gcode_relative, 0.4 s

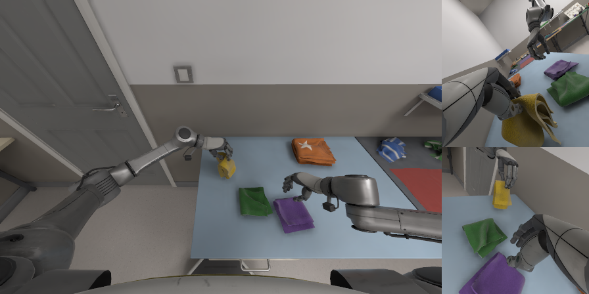R 395 -294 913, -6 12 -99, 88 47 0, 30, tips 15 28 134, 25 73 135, 6 74 135, -12 75 132. L 574 -28 927, 2 -44 -90, -5 90 -44, 6, tips 16 -38 135, 26 -59 136, 8 -61 137, -11 -54 133. Base. Head 0 48. Camera 134 -2 1497, 67 0 -74, 0 -100 0

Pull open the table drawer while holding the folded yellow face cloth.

T1 G91 G1 X0.0 Y0.0 Z0.0 A0.0 B0.0 C0.0 S29.7
T2 G91 G1 X0.0 Y0.0 Z0.0 A0.0 B0.0 C0.0 S0.3
